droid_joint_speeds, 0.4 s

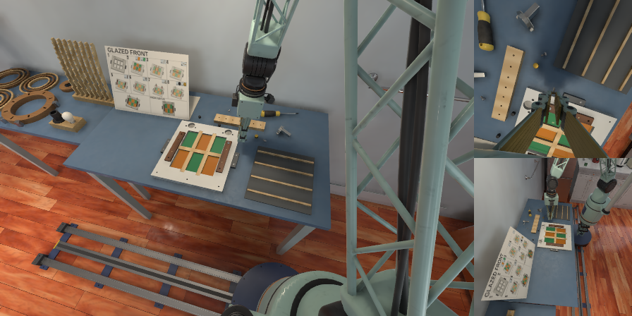R joints -28 35 121 18 22 89, 590 339 945, -2 12 -99, -98 -20 -1, 9. Torso joints 163. Base. Camera 50 227 1581, 55 13 -82, 24 -97 0

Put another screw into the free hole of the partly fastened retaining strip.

[0.12, 0.05, -0.03, 0.61, 0.29, -1.42, 1.00, 0.000, 0.000, 0.000, 0.000]
